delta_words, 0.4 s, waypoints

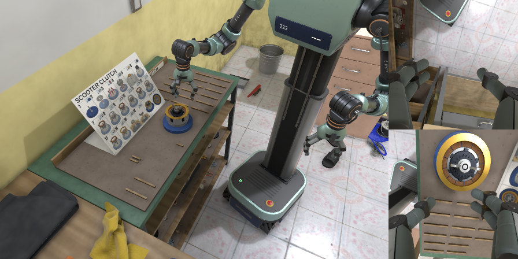R -56 781 1003, -1 100 0, -97 -1 26, 57, tips 0 -38 146, 12 36 147, -12 36 147. L 467 782 645, -1 100 0, 96 1 -27, 78, tips 0 48 145, 12 -47 147, -12 -47 147. Base. Camera 940, -1 71 70, 100 1 0

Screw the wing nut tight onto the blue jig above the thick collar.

R right 58 down 9 away 64 cw 1 open 2t500499500i500502500m500501500 L right 0 tipaway 0t500500500i500499500m500499500 B500500500
